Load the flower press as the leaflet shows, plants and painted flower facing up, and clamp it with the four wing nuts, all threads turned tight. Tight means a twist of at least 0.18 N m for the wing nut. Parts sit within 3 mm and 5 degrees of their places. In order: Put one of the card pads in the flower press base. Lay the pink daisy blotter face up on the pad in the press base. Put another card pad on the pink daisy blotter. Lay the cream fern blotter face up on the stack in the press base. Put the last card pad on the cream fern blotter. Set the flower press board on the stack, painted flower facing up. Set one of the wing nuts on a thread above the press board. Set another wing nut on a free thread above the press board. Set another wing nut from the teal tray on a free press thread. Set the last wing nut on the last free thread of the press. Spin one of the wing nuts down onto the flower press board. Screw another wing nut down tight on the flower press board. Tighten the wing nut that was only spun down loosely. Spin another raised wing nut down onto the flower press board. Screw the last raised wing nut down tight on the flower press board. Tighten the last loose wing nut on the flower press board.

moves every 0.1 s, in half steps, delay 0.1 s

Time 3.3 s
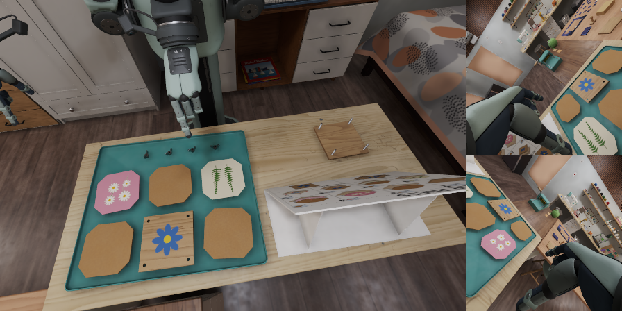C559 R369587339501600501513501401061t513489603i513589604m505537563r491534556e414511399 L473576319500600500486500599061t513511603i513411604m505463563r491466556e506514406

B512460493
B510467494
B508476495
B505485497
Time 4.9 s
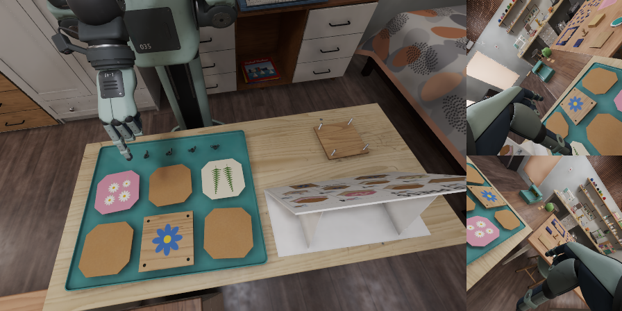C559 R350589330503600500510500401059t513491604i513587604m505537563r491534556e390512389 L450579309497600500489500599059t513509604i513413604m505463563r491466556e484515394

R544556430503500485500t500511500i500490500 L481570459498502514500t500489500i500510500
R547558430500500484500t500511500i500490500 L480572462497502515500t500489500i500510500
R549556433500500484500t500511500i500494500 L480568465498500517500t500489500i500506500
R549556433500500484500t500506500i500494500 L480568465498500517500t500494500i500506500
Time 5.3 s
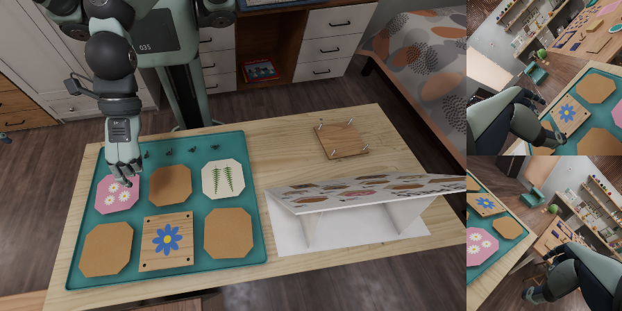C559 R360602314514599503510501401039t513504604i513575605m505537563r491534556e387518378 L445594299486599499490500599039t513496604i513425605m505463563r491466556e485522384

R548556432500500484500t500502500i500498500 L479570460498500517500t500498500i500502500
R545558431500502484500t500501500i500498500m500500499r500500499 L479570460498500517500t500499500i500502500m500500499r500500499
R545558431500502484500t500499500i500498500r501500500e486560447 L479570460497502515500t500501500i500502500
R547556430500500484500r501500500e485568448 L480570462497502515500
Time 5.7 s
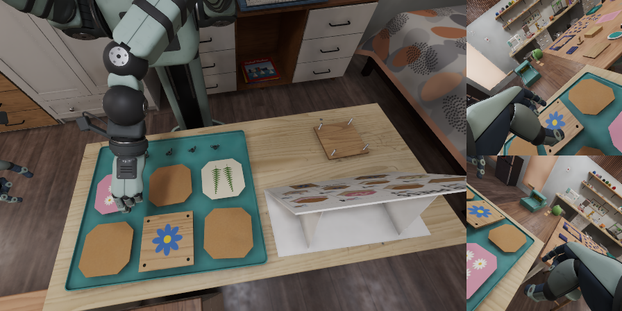C559 R371615298526596504510501401033t513508604i513571605m505537562r491534555e383528366 L440610290474597498490499599033t513492604i513429605m505463562r491466555e485534373

R548556432500500484500t500501500i500498500r500500499 L480570462498500517500t500499500i500502500
R546558433500502484500t500501500r499500500 L479570463498500517500t500499500m500500501
R545558431500502484500i500498500 L477570462498500517500i500502500m500501500
R544556433499500486500t500501500 L480568462498500517500t500499500
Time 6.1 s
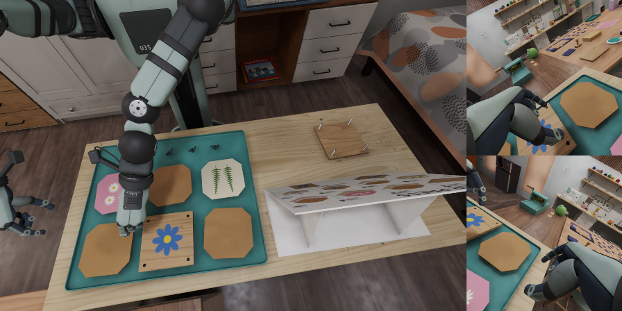C559 R381628282538592505510501400032t513509604i513569605m505537562r491534555e379543356 L434626281463593498491499600032t513491604i513431605m505463562r491466555e483550364

R542558437500500487500t500502500 L483566465497500515500t500499500m499500500
R531556455500502490500t500501500i499500500m500500501 L487552474496498511500i499500500m500499500r500500501
R519550475499502493500 L492536486498498507500
R509528493 L498516497
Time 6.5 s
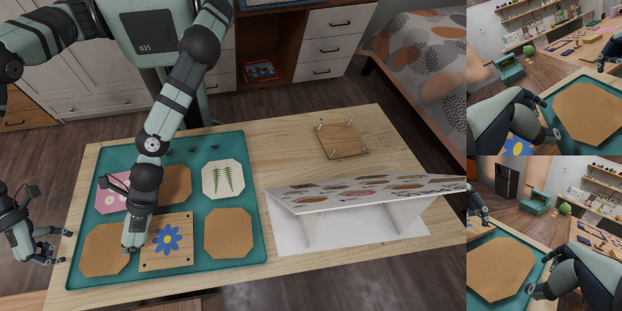C559 R389642269546588506509501400030t513510604i513568605m505537562r491534555e373563349 L430639273454589496490499600030t513491604i513432605m505463562r491466555e480567360

hold
hold
L504498505
hold
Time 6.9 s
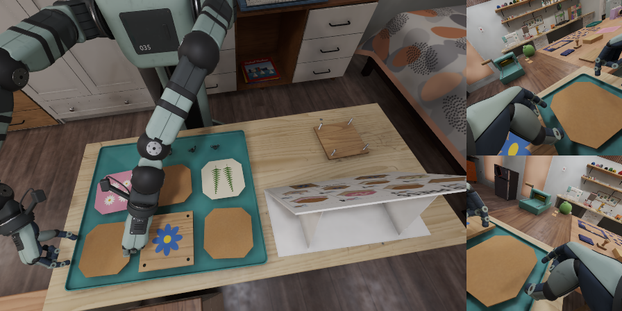C559 R390644268547588505509501400030t513510604i512568605m505537563r491534555e372568349 L430641273453588496490499600031t513491604i512432605m505463562r491466556e479570360

hold
hold
R504496505 L502496506
R505496506
L504496505
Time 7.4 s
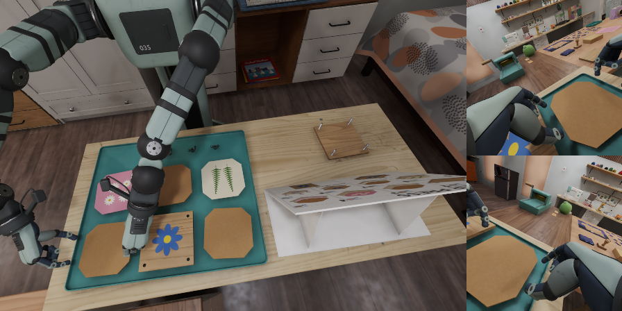C559 R390644268547588505509501400030t513510604i512568605m505537563r491534555e372568349 L430641273454588496490500600031t513491604i512432605m505463562r491466556e479570360

hold
hold
hold
R501506504 L503514500
R500514503 L503528498
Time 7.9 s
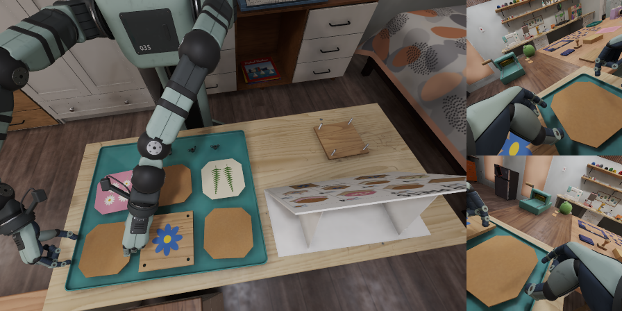C559 R390644269547588505509501400030t513510604i512568605m505537563r491534555e373567349 L430640273453588496490499600031t513491604i512432605m505463562r491466556e479570360

R501518502 L503532498498498501500
R501520502 L503528498
R501518502498498501500 L503524500
R501518504 L502518503
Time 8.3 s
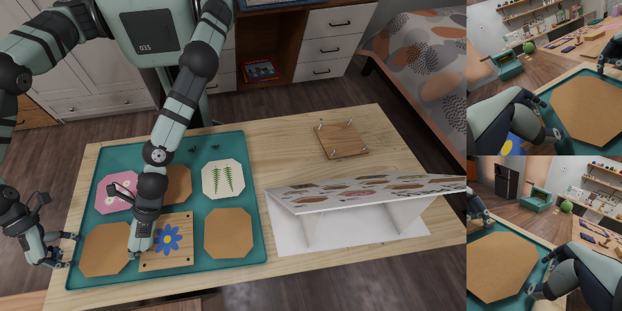C559 R390648268547588505509501400030t513510604i512568605m505537563r491534555e372571348 L430647272453588495489500599031t513491604i512432605m505463562r491466556e478576359

R501510504 L502510506
R504502505 L501502504
R508498504 L497500502
R512496506 L491498505
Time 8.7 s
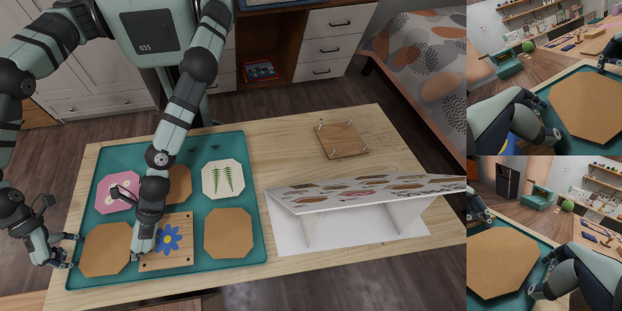C559 R390651268547588505510501401030t513510604i512568605m505537563r491534555e372574348 L430650272453588495489500599031t513491604i512432605m505463562r491466556e477579359

R512498506 L491498505
R511498504 L494496502
R508498504 L497498502
R507494505 L498494504
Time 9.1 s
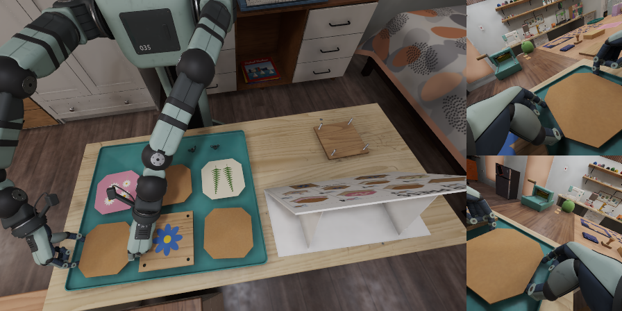C559 R391651268546588505510501401030t512510604i512568605m505537563r491534555e373573348 L428650271453588495489500599031t512491604i512432605m505463562r491466556e475580360

R505476503 L499476506t501499500
R505454503500500500500i501500500 L501454504i501500500
R505444506 L501444504t502499500
R505448506 L499448506
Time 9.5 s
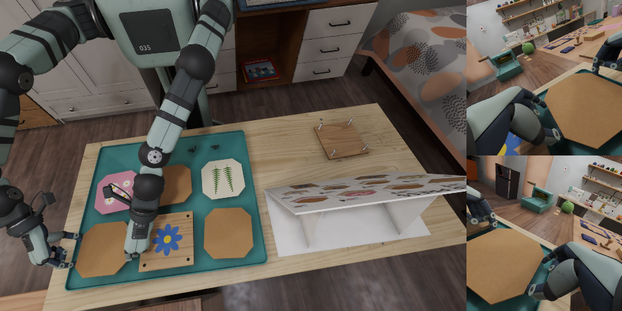C559 R392646268546588505510501400030t512510604i512568605m505537563r491534555e374569348 L428646271453588495489500599030t511490604i512432605m505463562r491466556e476576360

R505466503t502500500 L499468506
hold
Lt503500501i501500501
Ri501500501 L498496504
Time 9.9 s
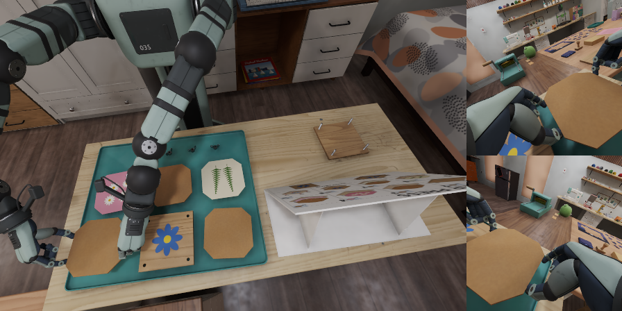C559 R392639269546588505510501400030t512510604i512568605m505537563r491534555e374563349 L428639272453588495489500599030t512490604i512431605m505463562r491466556e477571360

Lt503500500
Rt503501501
R505496509i501500500 L498498507t502499500
R504498528t503500500 L495498527t501499500r500500499
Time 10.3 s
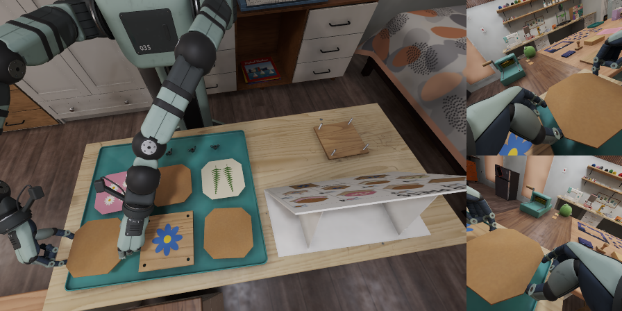C559 R392639268546588505510501400030t512510604i513569606m505537563r491534555e374563349 L428639272453588495489500599030t512490605i513431606m505463562r491466556e477570360

R501498550 L493496549i500501499m500501499
R499496570 L492496570r500500498
R496496579e524458511 L489496583
R496496582 L490496584t501499500i500501500e529462508
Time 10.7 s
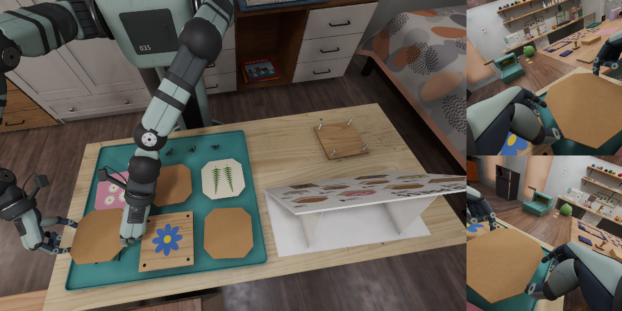C559 R391639278546589505510501400030t513510604i513569606m505537563r491534555e377555351 L427639280453588495489500599029t512490605i512432605m505464561r491466555e482562361

R496498579 L490496581
R497500571 L490498571
R499498560 L492498557
R500498536 L494498535
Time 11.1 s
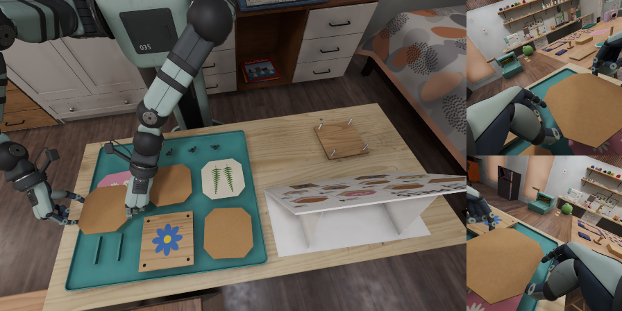C559 R389639294546589505510500400030t513510604i513569606m505537563r491534555e381547354 L426639297453588495489500599029t511489604i512431605m505464561r491466554e487554363

Lr500500501
L498498504
hold
R504498505i499499499 B500501501
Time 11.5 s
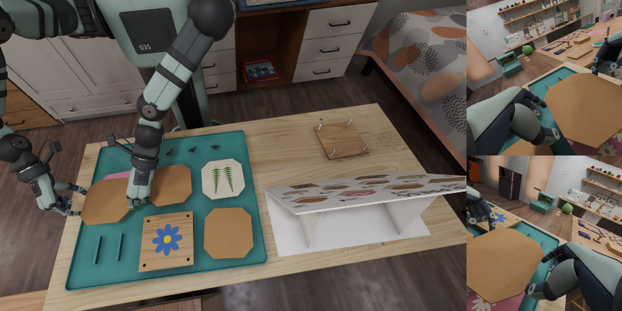C559 R389639298546589505510501400030t513510604i513569606m505537563r491534555e381545355 L425639301453588495489500599029t511489604i512432605m505464561r491466554e488552363

B500508508
B500521520
B499536533
B498548544
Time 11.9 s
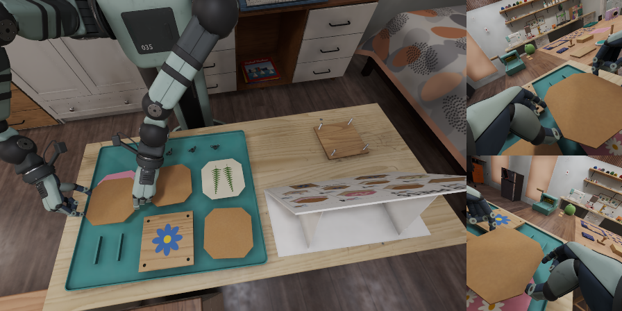C559 R395640298547588507513501401030t513510604i512568605m505537563r491534555e388545354 L432639302454589494486500599029t511489604i512432605m505464561r491466555e494552365

B497555550
Ri501500501 B497556552
B497553550
Rt502501501i501500501 Lt502500500 B498547544
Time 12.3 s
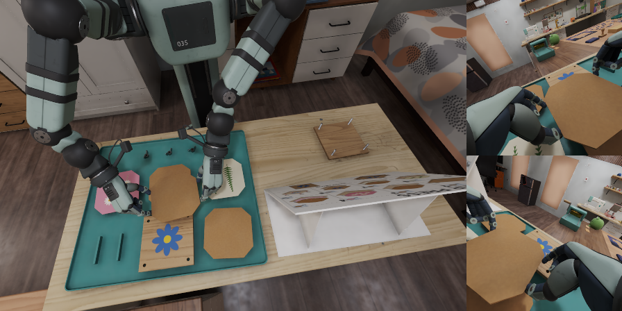C559 R443639299544589513527501404030t513510604i512568605m505537563r491534555e425545353 L478639308454588487472500596029t511489604i512432605m505464561r491466555e528552380

Ri501500500 B499536533
B499522521
hold
hold
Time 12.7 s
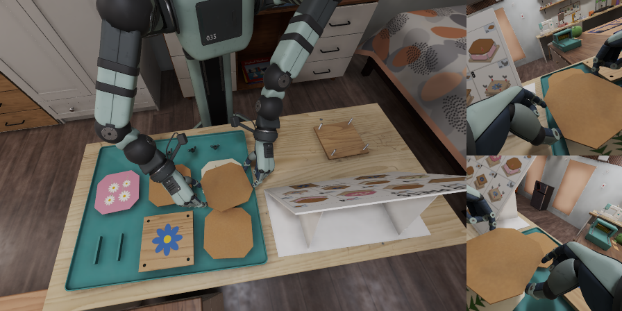C559 R475639303542589518537501407030t513510605i513568605m505537563r491534555e450545355 L509638316456588482462500592029t511490604i512432605m505464561r491466555e551552393

Rt502500500
hold
R509496505500500500500t502500499
R509496505
